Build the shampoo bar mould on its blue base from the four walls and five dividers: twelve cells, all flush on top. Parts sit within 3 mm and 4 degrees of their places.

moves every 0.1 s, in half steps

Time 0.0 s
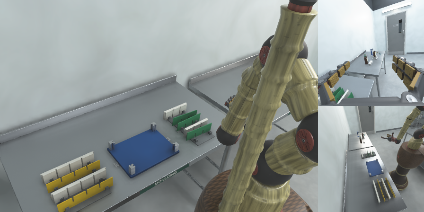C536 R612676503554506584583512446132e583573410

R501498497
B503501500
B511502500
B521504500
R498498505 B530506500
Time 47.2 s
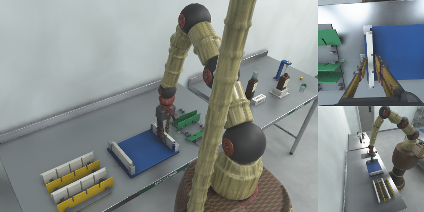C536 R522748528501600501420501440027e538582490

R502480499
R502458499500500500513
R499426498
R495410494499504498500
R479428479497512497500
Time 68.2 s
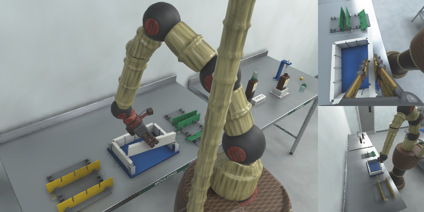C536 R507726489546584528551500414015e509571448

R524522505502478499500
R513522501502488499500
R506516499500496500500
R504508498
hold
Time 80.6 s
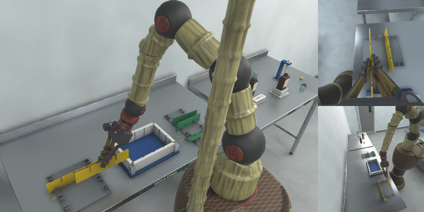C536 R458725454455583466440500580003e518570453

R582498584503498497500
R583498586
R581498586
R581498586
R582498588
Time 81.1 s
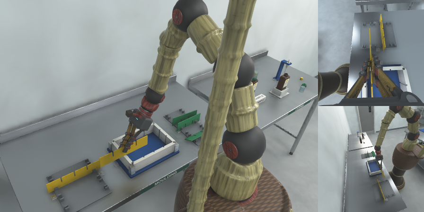C536 R478724477456583467439500580003e532570467

R583500586
R580502585
R576510580503500497500
R568518572
R548524548
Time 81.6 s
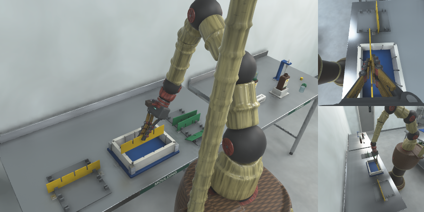C536 R498727499457584467439500580003e545574480

R528524529
R514520511
R505510502
R501504497
hold
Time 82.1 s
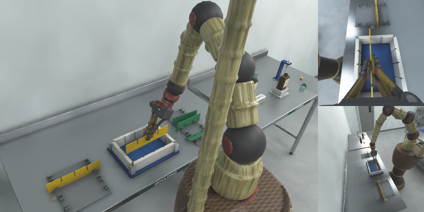C536 R501731503458585468440500580003e546578484

hold
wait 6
R501498497
R500500496
R502502495
R503504497
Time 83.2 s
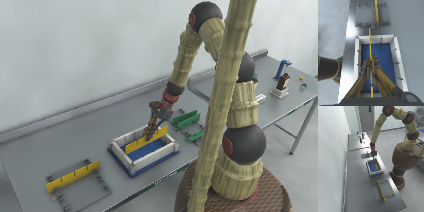C536 R501732503458585468439500580003e546579484

R504506498
R501506497
R498508496
R498510496
R501514497
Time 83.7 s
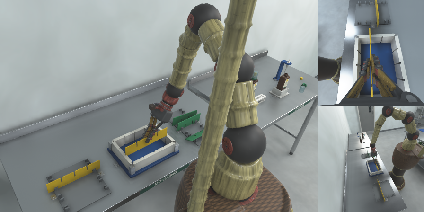C536 R501735502458585468440500580003e545581485

R504522500499500503500
R505530502498500505500
R505534502498500505500
R504534500497500503500
R503530497
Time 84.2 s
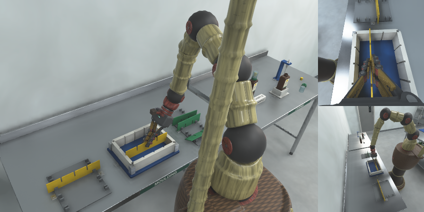C536 R501743503455583466439500579003e545589490

R503526497
R503516497
R503510497
hold
hold
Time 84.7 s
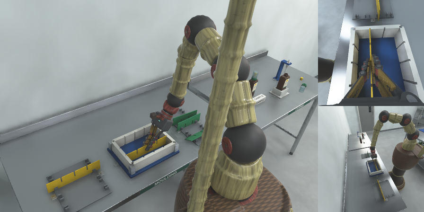C536 R501748503455583466440500580003e545593492

R502500499500500500510
R502498499500500500509
hold
hold
hold
hold
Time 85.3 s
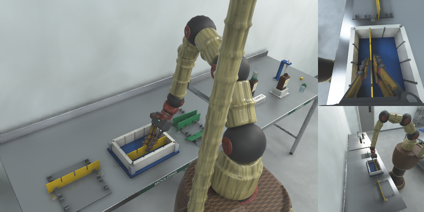C536 R501748503455583466440500580015e545593492

hold
hold
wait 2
R499496498
hold
hold
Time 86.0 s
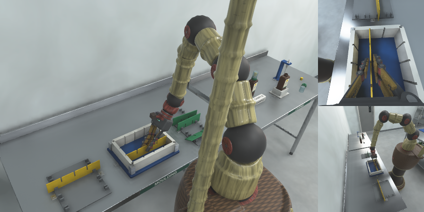C536 R501748503455583466439500580015e544593492

hold
R502480499
R502458499500500500513
R499428498
R493412490
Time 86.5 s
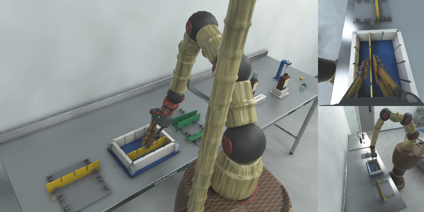C536 R501740503455583466440500580015e545586489

R472430482
R449464470
R426492457498500501500
R409502449
R402506443499500503500
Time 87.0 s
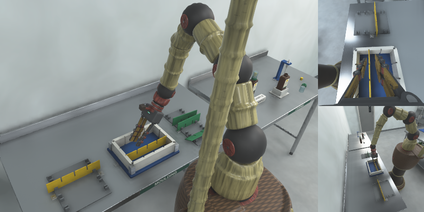C536 R486732494455583466440500580028e537579480

R401506442
R404506443
R406506442
R404504443
R402504443499500503500
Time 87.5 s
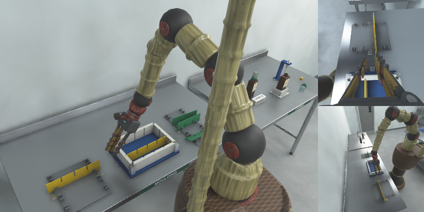C536 R459734479455582466439500580028e519582470

R402504443
R403506445
R405506444
R405504446500502504500
R415504448
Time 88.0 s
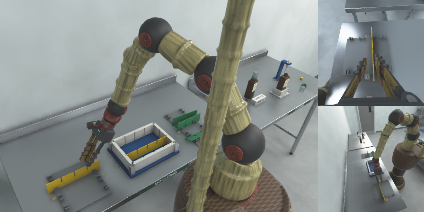C536 R433736465454582465439500580028e504587459

R428502458
R455500472
R478498486
R494496496
Re485508511
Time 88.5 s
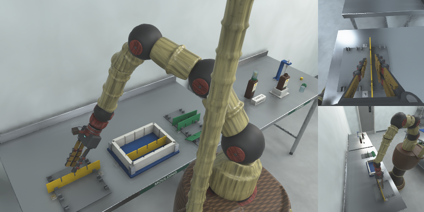C536 R422737458453581465440500580028e498589454

hold
R504498498
hold
R503500497
R504508498
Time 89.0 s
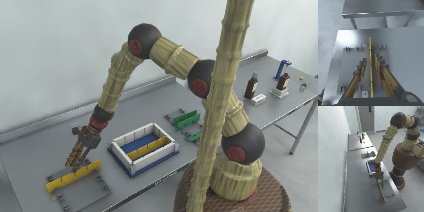C536 R422737458453581465440500580028e497589455

R504524498
R504536498498498501500
R503544497
R504544498500500500472
R504530498
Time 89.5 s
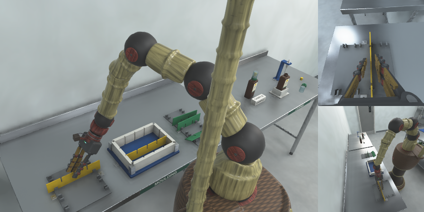C536 R422747458454581464439500579028e494598457

R504514498
hold
hold
hold
hold
